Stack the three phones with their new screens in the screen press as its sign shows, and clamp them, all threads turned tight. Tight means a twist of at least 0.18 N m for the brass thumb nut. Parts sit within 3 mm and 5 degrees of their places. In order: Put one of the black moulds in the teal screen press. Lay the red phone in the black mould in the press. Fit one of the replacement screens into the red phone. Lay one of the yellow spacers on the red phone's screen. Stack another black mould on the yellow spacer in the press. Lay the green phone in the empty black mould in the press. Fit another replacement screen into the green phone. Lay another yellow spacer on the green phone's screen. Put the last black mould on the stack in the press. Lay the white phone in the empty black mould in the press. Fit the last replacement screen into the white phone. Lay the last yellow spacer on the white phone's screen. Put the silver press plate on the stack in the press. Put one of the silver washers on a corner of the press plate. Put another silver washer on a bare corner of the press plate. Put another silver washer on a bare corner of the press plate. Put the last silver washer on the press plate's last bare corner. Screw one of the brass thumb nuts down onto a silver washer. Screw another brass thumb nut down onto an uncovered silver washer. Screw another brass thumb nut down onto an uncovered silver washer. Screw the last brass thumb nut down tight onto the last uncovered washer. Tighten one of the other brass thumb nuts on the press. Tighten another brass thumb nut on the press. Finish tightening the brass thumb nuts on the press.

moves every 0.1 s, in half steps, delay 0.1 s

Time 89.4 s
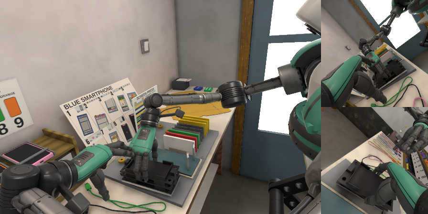C523 R481606376499600498460498408074t515501625i524590625m506591625r491540560l479540555e566569428 L465586346524586544456550426096t515512623i524395624m506394625r490460566l478461560e512561271

R500458500r500501498l500501498
R507436507e496470516
R516424518502502499500e502468529
R535440542502506499500r499501499l500501498e522486552 L510498517497500502500
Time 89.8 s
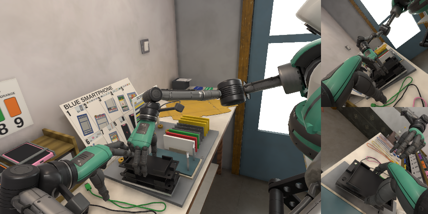C523 R481599376499600498460498408074t515501625i524590625m506591625r491540558l479541552e565566430 L465586346524586544456550426096t515512623i524395624m506394625r490460566l478461560e512561271

R556468564500508500500e547510572 L523496538491500505500
R567492583499510498500e564522582 L538492566486500508500
R571500585499512498500r500501499e571524578 L550490586480498510500
R555510567499510498500e562520558 L547490581482498509500
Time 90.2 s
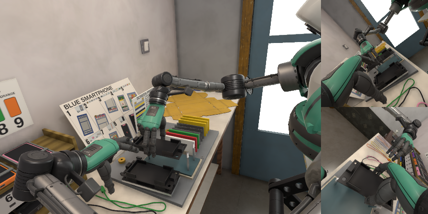C523 R491591387499600499456498410074t515501625i524590625m506591625r490541557l478542551e573566443 L469585353522589539454545423096t515512623i524395624m506394625r490460566l478461560e512561271

R536522544500506500500 L534490559488498507500
R516522518 L519496531493500504500
R506512506
hold
